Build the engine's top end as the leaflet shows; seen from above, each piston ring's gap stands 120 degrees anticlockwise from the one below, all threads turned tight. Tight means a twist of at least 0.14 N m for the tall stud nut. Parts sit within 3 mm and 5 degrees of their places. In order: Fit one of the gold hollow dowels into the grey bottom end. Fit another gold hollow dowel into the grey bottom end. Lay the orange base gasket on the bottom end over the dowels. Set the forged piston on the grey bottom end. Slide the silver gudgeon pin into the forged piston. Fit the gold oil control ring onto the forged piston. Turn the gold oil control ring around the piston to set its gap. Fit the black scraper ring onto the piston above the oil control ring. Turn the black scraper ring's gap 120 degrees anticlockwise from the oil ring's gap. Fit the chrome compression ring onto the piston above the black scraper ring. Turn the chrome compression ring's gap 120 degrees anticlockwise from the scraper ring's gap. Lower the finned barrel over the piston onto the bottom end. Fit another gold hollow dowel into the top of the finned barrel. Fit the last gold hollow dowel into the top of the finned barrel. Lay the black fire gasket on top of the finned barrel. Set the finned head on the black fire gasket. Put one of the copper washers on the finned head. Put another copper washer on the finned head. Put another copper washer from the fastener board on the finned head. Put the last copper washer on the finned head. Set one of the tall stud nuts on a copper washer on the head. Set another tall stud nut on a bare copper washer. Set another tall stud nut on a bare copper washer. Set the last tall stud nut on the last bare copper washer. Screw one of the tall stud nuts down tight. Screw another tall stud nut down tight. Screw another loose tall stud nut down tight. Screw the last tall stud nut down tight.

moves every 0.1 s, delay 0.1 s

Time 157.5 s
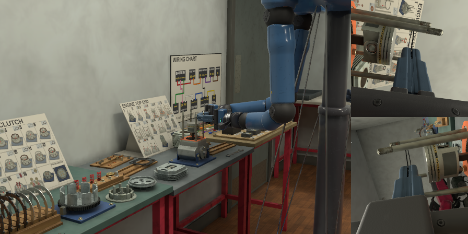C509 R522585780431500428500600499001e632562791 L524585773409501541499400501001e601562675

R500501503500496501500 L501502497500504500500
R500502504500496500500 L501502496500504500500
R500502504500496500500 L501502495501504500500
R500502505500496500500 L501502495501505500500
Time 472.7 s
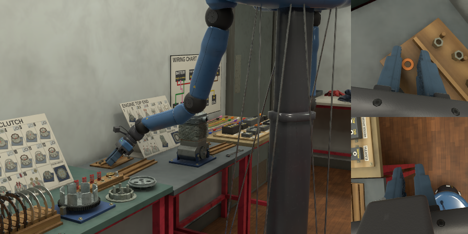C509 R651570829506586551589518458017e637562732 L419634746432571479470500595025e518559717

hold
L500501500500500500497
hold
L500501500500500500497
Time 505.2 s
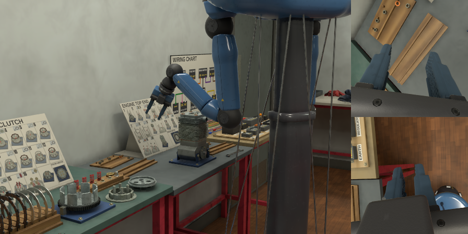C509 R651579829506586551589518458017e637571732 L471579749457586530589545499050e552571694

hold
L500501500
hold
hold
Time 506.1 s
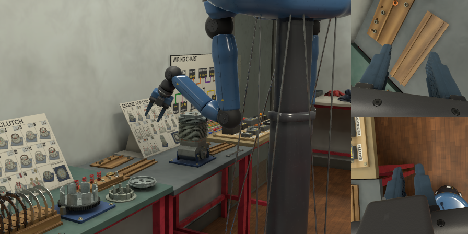C509 R651579829506586551589518458017e637571732 L470581750458586529589545494050e551571694

L478533514485526503500
L474532517483529503500
L471529520484531503500
L470525523485532503500
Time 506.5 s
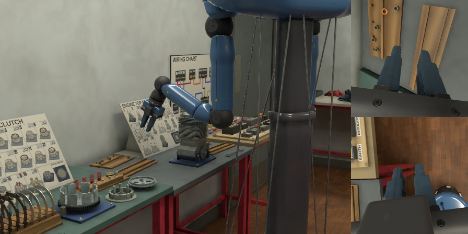C509 R651579829506586551589518458017e637571732 L460597756465591523575542449025e542572700

L469521525485532502500
L469518525485532501500
L470517525486533501500
L472518524487533501500
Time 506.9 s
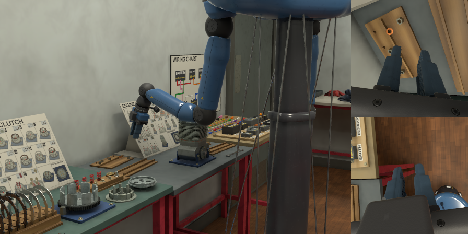C509 R650579829506586551589518458017e637571732 L446607767473595517539527412025e526570712

L476521522488532500500
L480522519489531499500
L486522514491528499500
L492521509493523499500
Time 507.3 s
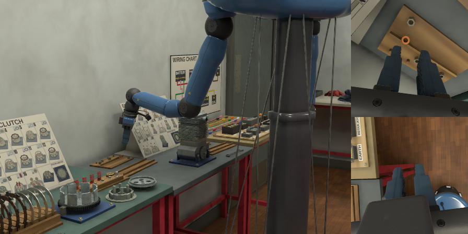C509 R650579829506586551589518458017e637571732 L435617776481598510491508401025e511564723

L496518505495516499500
L498513503497511500500
L500506501
L500501500500501500500
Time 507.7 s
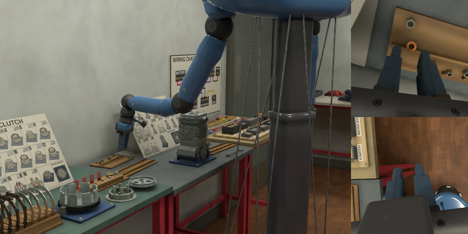C509 R650579829506586551589518458017e637571732 L432625779484599506465501406025e505560728

hold
hold
L502507497503501501500
L504515495506502502500
L504517495508502503500
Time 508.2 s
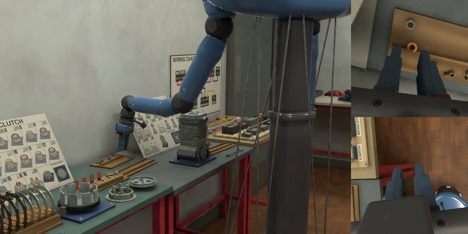C509 R650579829506586551589518458017e637571732 L433627779484598508463502407025e506561727

L503516495508502503500
L500515498
L496511502502500501500
L496508502
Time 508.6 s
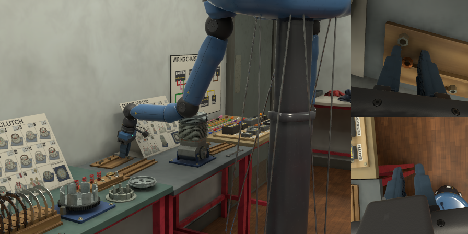C509 R651579829506586551589518458017e637571732 L433634777481596519460510409025e510564722

L498506501
L497503501500500500497
hold
hold
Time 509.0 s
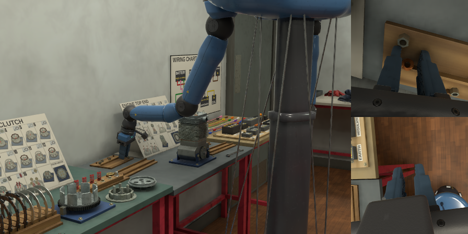C509 R651579829506586551589518458017e637571732 L433635778481596519461510409025e509563723

hold
L498503501500501500497
hold
L501503501501500500497
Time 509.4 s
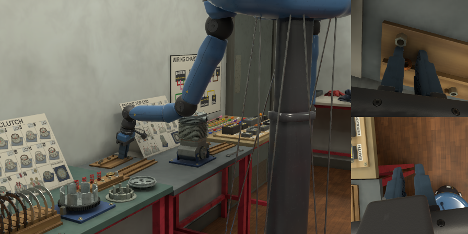C509 R651579829506586551589518458017e637571732 L432635778481596518460509409019e508563723

hold
L500503501500500500497
hold
L500502501500500500497
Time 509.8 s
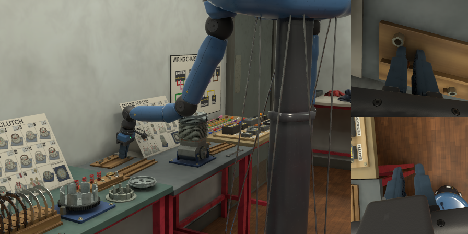C509 R651579829506586551589518458017e637571732 L432635778480596519460510409013e508563723

hold
L501502500500500499497
hold
L500502500500500500497
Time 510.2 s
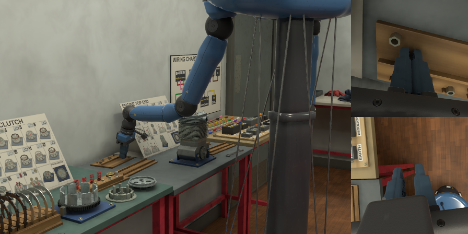C509 R651579829506586551589518458017e637571732 L432635778480596519460509409005e508563723

hold
hold
hold
L500494500500500499525
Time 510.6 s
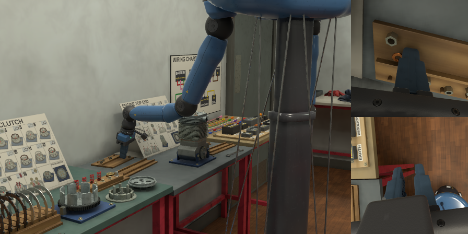C509 R651579829506586551589518458017e637571732 L432635778480596519460509409000e508563723

L500486500
L500479500496502497500
L502477498492505494500
L502481499489507492500
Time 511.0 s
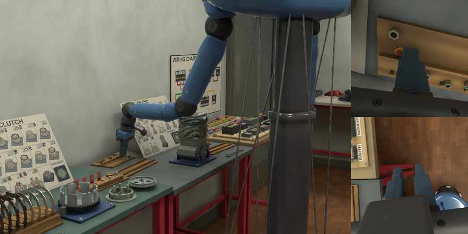C509 R650579829506586551589518458017e637571732 L432630778483597516459508409000e508563724

L502488499488507491500
L501495500490505492500
L500501500493504494500
L500502499496503496500
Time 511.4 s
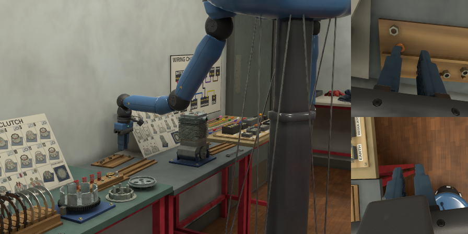C509 R650579829506586551589518458017e637571732 L433625778496600502451500413025e500557730

hold
hold
hold
L500500500502493499500
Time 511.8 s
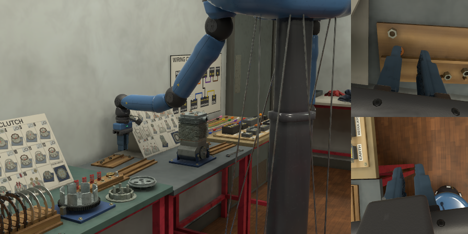C509 R650579829506586551589518458017e637571732 L433625777500600498449498414025e498555732

L500500501504485498500
L499499500506477496500
L499498499507472494500
L498498498507469493500
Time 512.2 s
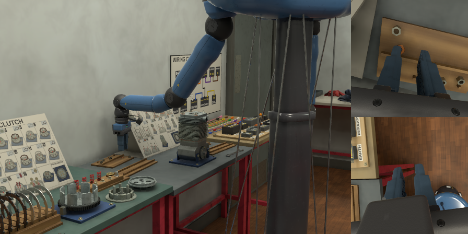C509 R650579829506586551589518458017e637571732 L433625778503600504468505405025e497555731

L498497498507468492500
L497497497506468491500
L497498498506468490500
L496498499506469489500
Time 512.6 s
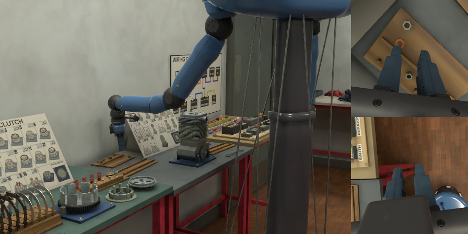C509 R650579829506586551589518458017e637571732 L432624777509598516511515402025e495555727

L496499499506469489500
L497500500505469488500
L499502501505469487500
L499503503504472488500
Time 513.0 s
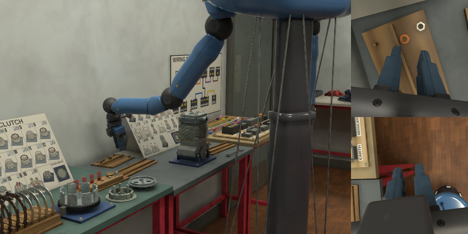C509 R650579829506586551589518458017e637571732 L430624776514594532563516424025e493555724

L500504504504475489500
L500504505503480490500
L501504504502485492500
L500503503502488494500
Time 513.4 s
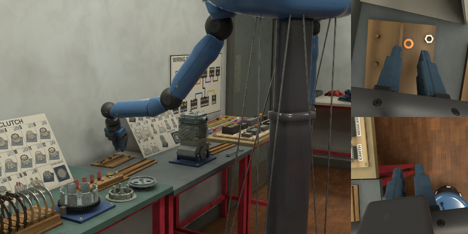C509 R650579829506586551589518458017e637571732 L430625778515589543588508452025e492555722

L501503502502491496500
L501501502501496498500
L500500501
L500500500500500500500
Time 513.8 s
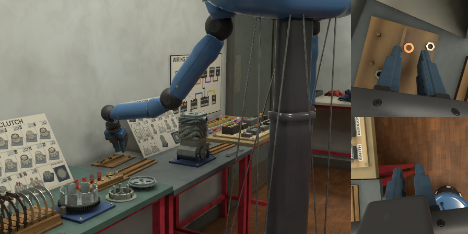C509 R650579829506586551589518458017e637571732 L430627779516587548595501468025e493555721

L500500500
L500500501
L502504506
L505509511
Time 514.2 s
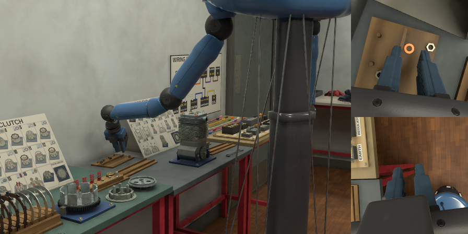C509 R650579829506586551589518458017e637571732 L430627780516587548595501468025e492555721

L505511513
L504511511
L502511507
L501510503
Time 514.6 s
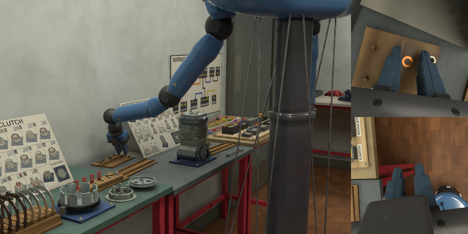C509 R650579829506586551589518458017e637571732 L432632785516587547595500468025e491554725

L501508501
L501509500499500499497
hold
hold
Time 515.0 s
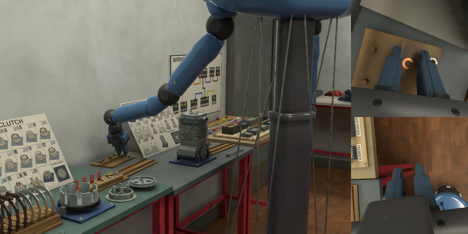C509 R651579828506586551589519458017e637571732 L432633785515587548595501468024e489552726

L503509500499501499497
hold
L504509500499500498497
hold
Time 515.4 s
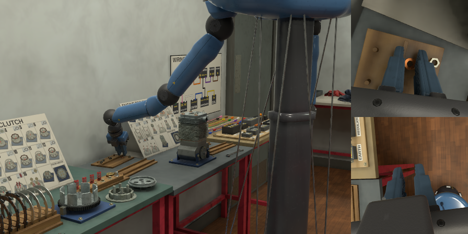C509 R651579829506586551589518458017e637571732 L431633785515587548594502467016e489552726

L505509499499500498497
hold
L506509499499501498497
hold
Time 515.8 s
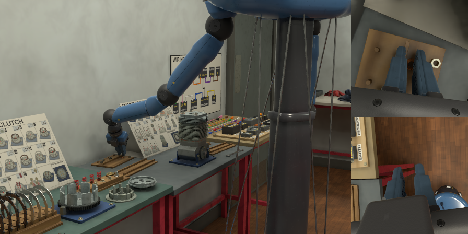C509 R651579829506586551589518458017e637571732 L431633786515587548595502468012e489552726

L506509499499500498497
hold
L506510498499500498497
hold
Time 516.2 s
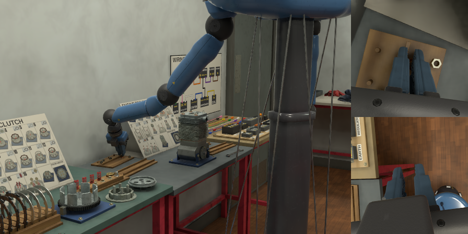C509 R651579829506586551589518458017e637571732 L431633786514587548595502468009e489552726

L507510498499501497497
hold
hold
L507501498498500498525
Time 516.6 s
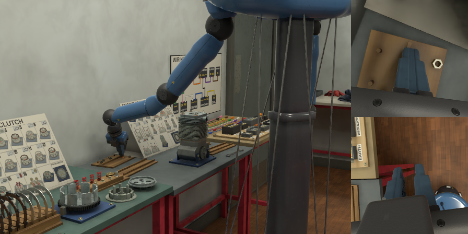C509 R651579829506586551589518458017e637571732 L431633786515586548594502467000e488551726

L506494497
L501486492499500498500
L499484485
L499494484
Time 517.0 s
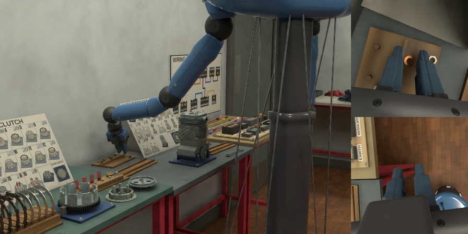C509 R650579829506586551589518458017e637571732 L432629783517587547594499467025e491554724

L500504487499500499500
L500505493499500498500
hold
hold
